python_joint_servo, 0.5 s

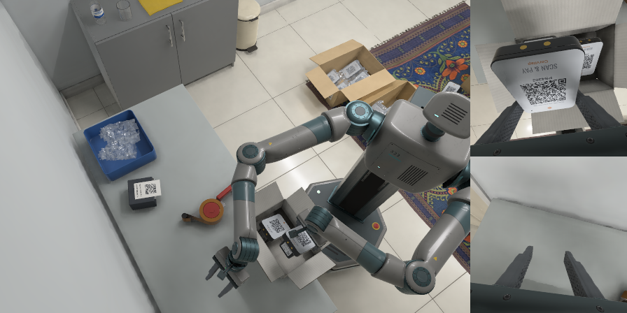R joints 84 38 -77 74 -119 80 53, 841 -354 239, 44 -14 -88, -31 -95 0, 63. L joints 88 -6 -83 87 -89 99 69, 496 -165 223, -8 4 -100, -42 -91 0, 96. Torso joints 794. Base. Camera 982 -238 1624, -39 -22 -89, -55 83 4
right.servo_j([1.470, 0.664, -1.342, 1.285, -2.082, 1.404, 0.921])
right.gripper.move(0.063)
left.servo_j([1.528, -0.105, -1.452, 1.520, -1.545, 1.724, 1.196])
left.gripper.move(0.096)
torso.move(0.794)
base.move(0.000, 0.000, 0.000)

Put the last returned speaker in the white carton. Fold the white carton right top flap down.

right.servo_j([1.400, 1.013, -1.283, 1.704, -1.950, 1.311, 0.694])
right.gripper.move(0.042)
left.servo_j([1.398, -0.103, -1.564, 1.500, -1.671, 1.610, 1.178])
left.gripper.move(0.080)
